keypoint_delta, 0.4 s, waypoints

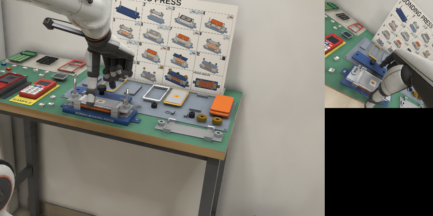R -130 456 1042, 0 100 0, 31 0 95, 86, tips 21 -7 176, 21 138 179, 9 62 105, -14 57 93, -30 56 85. Base. Camera 523, 4 43 90, 100 -9 0

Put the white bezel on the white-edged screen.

R527500526486499522515499474t500509500i500483500m500500500r500500500l500500499 B500500500
